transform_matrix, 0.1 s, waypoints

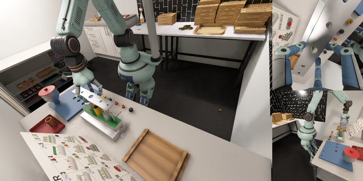R 436 152 1016, 0 0 -100, -100 -1 0, 55, tips 0 -43 147, 27 16 146, -26 17 145. Base. Camera 633 653 1397, -54 -53 -65, -58 79 -17
matrix: 0.009 -1.000 -0.001 0.436 -1.000 -0.009 -0.002 0.152 0.002 0.001 -1.000 1.016; gripper: 0.055; thumb: 0.000 -0.043 0.147; index: 0.027 0.016 0.146; middle: -0.026 0.017 0.145
base: 0.000 0.000 0.000

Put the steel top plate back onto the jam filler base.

matrix: 0.009 -1.000 0.002 0.435 -1.000 -0.009 -0.002 0.152 0.002 -0.002 -1.000 1.018; gripper: 0.039; thumb: 0.000 -0.019 0.140; index: 0.024 0.001 0.142; middle: -0.023 0.002 0.142
